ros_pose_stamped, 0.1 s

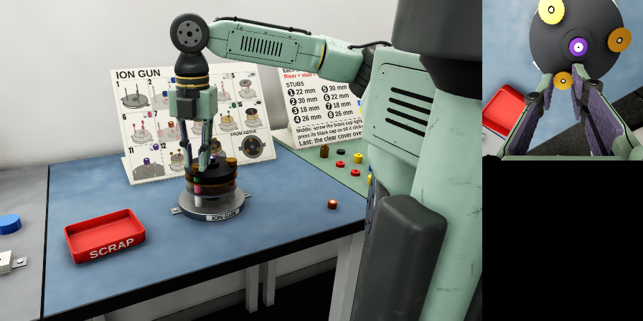R 641 159 128, 0 0 -100, -55 -84 0, 22. Base. Camera -15 299 418, 86 -31 -40, -34 -94 1
pose: {position: {x: 0.6408, y: 0.1592, z: 0.1284}, orientation: {x: 0.959, y: -0.285, z: -0.001, w: 0.002}}
gripper: {position: 0.0224}
base: {forward: 0.0000, left: 0.0000, turn_left: 0.000}

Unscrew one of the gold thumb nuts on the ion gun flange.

pose: {position: {x: 0.6408, y: 0.1602, z: 0.1294}, orientation: {x: 0.999, y: -0.038, z: -0.001, w: 0.000}}
gripper: {position: 0.0175}
base: {forward: -0.0001, left: -0.0001, turn_left: 0.000}
